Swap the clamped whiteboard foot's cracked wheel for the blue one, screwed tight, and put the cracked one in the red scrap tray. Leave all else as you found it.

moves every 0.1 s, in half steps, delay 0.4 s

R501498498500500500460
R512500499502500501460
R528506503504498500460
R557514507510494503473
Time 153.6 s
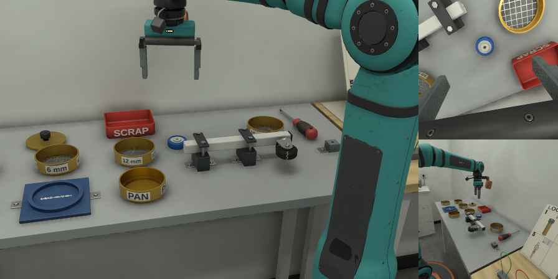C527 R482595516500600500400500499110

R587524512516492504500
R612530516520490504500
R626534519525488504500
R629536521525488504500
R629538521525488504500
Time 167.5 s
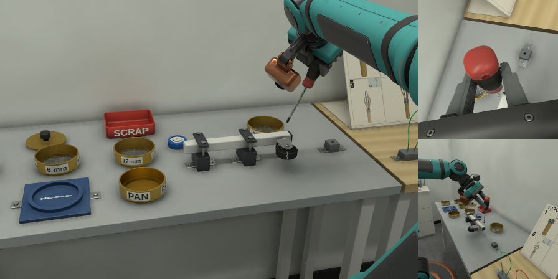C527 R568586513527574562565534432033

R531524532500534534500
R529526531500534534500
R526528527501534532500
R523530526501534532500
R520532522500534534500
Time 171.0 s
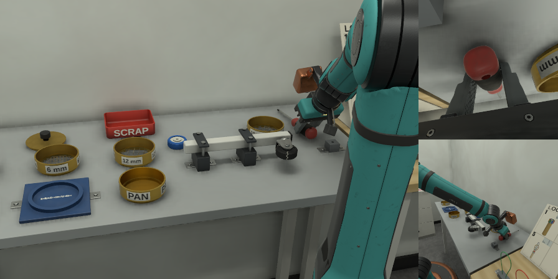C527 R570641544481582554406500466033

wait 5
R501488498
R501476498
R500456496
R498442495498500499500
R493436483494504499500
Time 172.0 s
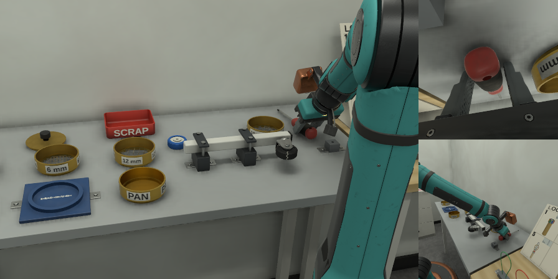C527 R570641544481582554406500466041

R488440467487510500500
R478448443478518500500
R472454424470524498500
R467458413464528495500
R467460408463530494500
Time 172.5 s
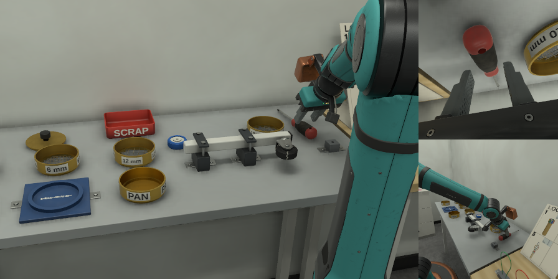C527 R570630541482584551405499468041

R464466404462530496500
R461472398461530497482
R455484388461530497500
R451494377462530498500
R451506375463528497500
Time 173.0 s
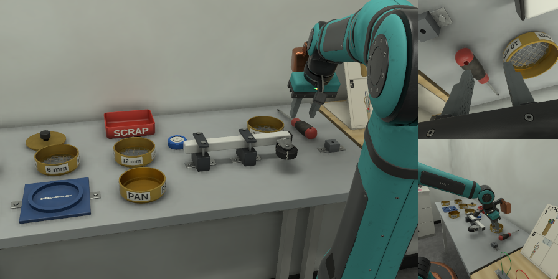C527 R563622524493594533401496488041

R451512382467526498500
R462520410474520498500
R474526439482512500500
R487528468
R494528486
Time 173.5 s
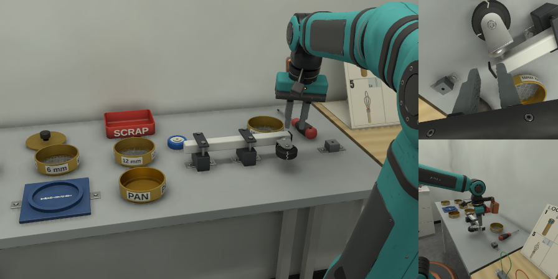C527 R554621500499600508401499511023

R498520495497500501500
R498512499
hold
hold
R500500500
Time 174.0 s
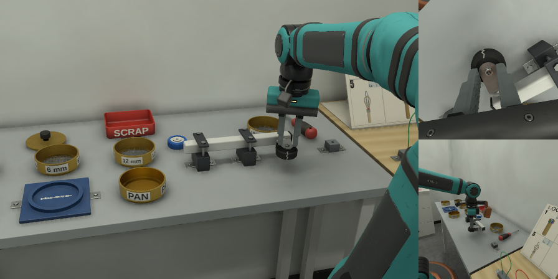C527 R550626492500600500401500516023

R499496502500500500478
hold
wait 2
R500496500502494501500
R500496500502456501500
R500496500502410501500
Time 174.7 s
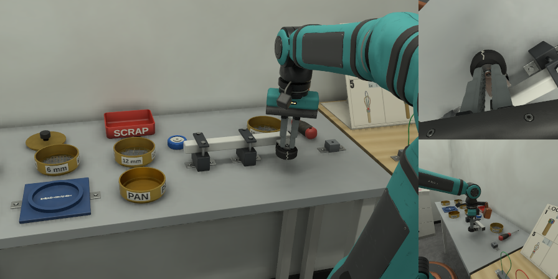C527 R550626492500600499401500516010

R500496500502376501500
R500496500502364501500
R500496500502362501500
R499496502500360500500
R499496502500360500500
R498496499499360502500
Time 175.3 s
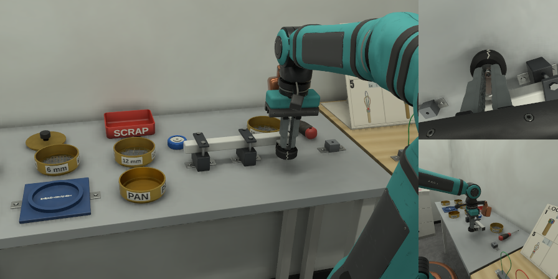C527 R550626492500600500406500467010

R498496499501362503500
R498496499499362502500
R498496499499362502500
R498496499499360502500
R498496499499360502500
